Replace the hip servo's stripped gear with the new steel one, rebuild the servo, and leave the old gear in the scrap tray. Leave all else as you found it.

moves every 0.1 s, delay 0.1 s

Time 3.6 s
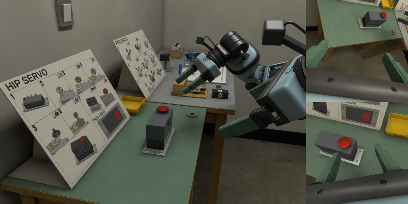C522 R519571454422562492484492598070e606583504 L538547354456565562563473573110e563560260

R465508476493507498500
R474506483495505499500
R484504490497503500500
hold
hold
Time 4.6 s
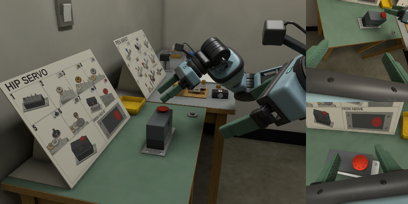C522 R507575446423563493492500600070e595586493 L538547354456565562563473573110e563560260

R501520499500501500507
R501523500500501500489
R500520500
R500514500
R500508500
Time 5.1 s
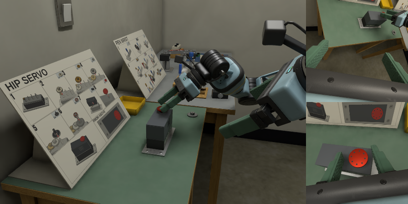C522 R507585446423563494493500600056e599590493 L538547354456565562563473573110e563560260

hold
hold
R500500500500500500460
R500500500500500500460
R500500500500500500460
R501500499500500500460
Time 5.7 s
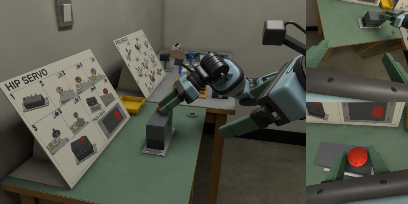C522 R507586446422563494493500600039e599591493 L538547354456565562563473573110e563560260

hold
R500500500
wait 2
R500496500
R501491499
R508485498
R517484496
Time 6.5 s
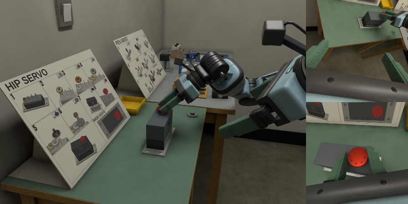C522 R507583446422563494493500600038e598589494 L538547354456565562563473573110e563560260

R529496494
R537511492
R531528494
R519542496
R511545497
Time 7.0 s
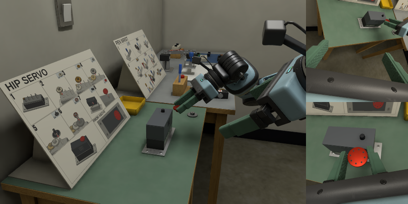C522 R522588443422563495493500600038e609595497 L538547354456565562563473573110e563560260

R508540498e523512504
R506531499
R503522499
R501516500
R501512500
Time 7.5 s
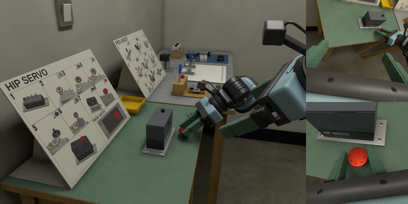C522 R525606442422563494493500600038e617600497 L538547354456565562563473573110e563560260

R501507500
hold
hold
R500501500500499499518
hold
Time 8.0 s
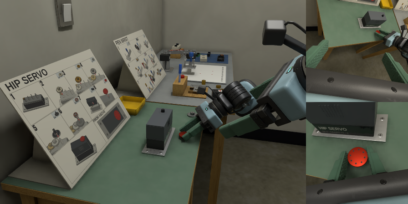C522 R525608442423563494492500600041e618600497 L538547354456565562563473573110e563560260

R500500500500500500500
hold
R500496500
R499490500
R499482499500497500500
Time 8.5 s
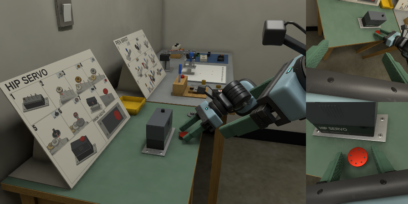C522 R525606442423563494492500600056e617600498 L538547354456565562563473573110e563560260

R500477499500493500500
R500474499500489500500
R499473497500485499500
R499472497500482499503
R500472497500481499500
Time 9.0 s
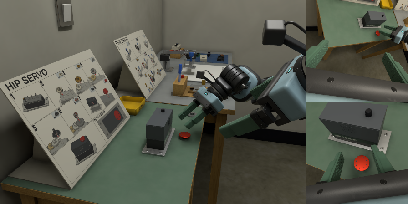C522 R525593440426564477470499595059e614591503 L538547354456565562563473573110e563560260

R499473497500481500510
R496477497500482500500
R493481497500482499509
R489484497500482499500
R485487496500482500500
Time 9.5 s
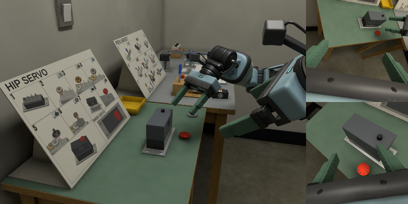C522 R523581439439565454440499580078e609582506 L538547354456565562563473573110e563560260

R482492496500481500500
R479496497500481499500
R476498497500482499500
R476500497500482500500
R479502498501482500500
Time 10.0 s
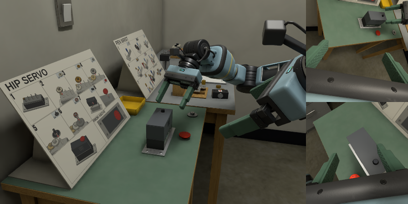C522 R511578437459565436416500554078e596579499 L538547354456565562563473573110e563560260

R484507498501482500500
R489516498500482500500
R494526499500485500500
R498531499500491500500
R501529500501496500500
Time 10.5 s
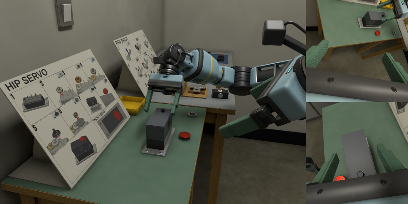C522 R506588436479565427404500529078e588579491 L538547354456565562563473573110e563560260

R501522500
R500513501
R500505500500500500500
R500501500
hold
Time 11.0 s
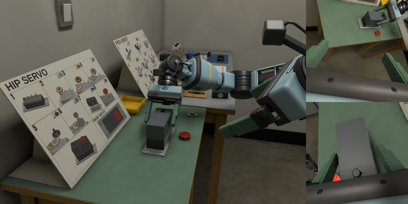C522 R506594436479566427404500527078e589582491 L538547354456565562563473573110e563560260

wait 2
R501500500500500500460
R501500499500500500460
R500500500500500500460
R499500500500500500460
R499500500500500500490
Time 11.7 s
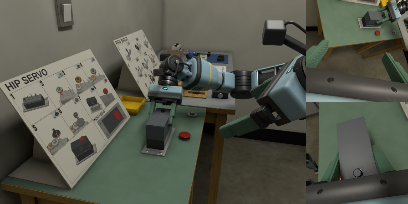C522 R506594436480566427404500527056e590582491 L538547354456565562563473573110e563560260

R499500500500500500490
R499500500500500500490
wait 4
R499495500
R499488500
R499474500
R499463499500501500500
R498462494500503500500
R496465488500506500500
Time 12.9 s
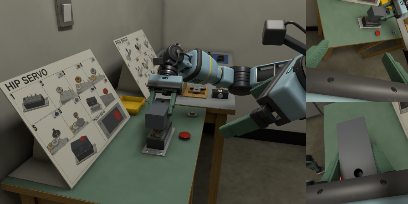C522 R506581435478566428404500529056e587576491 L538547354456565562563473573110e563560260

R494479477500512500500
R492493468500516501500
R492501465500518501500
R491501465500519500500
R491504467500518500500
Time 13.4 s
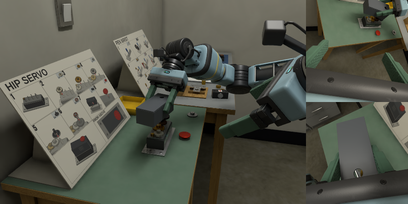C522 R502576419458566437417500555056e584576488 L538547354456565562563473573110e563560260

R492508469499518501500
R493513472499519501500
R493516474500519500500
R494521476500518500500
R494524479500518500500
